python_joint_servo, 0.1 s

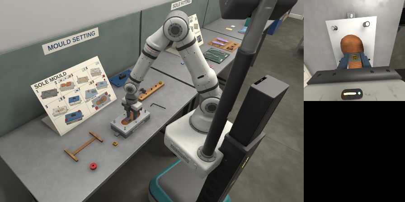R joints -40 28 129 1 23 -64, 368 258 48, 0 0 -100, -98 -22 0, 36. Torso joints 478. Base. Camera -323 750 885, 56 -52 -64, -64 -77 6
arm.servo_j([-0.693, 0.485, 2.248, 0.013, 0.409, -1.111])
arm.gripper.move(0.036)
torso.move(0.478)
base.move(0.000, 0.000, 0.000)

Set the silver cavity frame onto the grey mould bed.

arm.servo_j([-0.693, 0.495, 2.247, 0.016, 0.400, -1.114])
arm.gripper.move(0.060)
